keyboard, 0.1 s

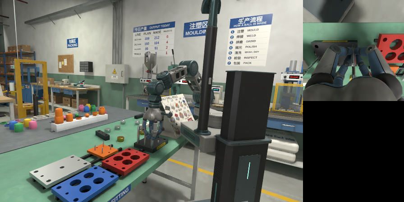R 19 320 866, -1 100 0, -98 -1 -21, 13, tips 0 -16 156, 16 0 157, 0 16 156, -16 0 157. Base. Camera 1207, 1 15 99, 100 -5 0

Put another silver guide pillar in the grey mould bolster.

> z14 thumb 0 -2 0 index 2 0 0 middle 0 2 0 ring -2 0 0
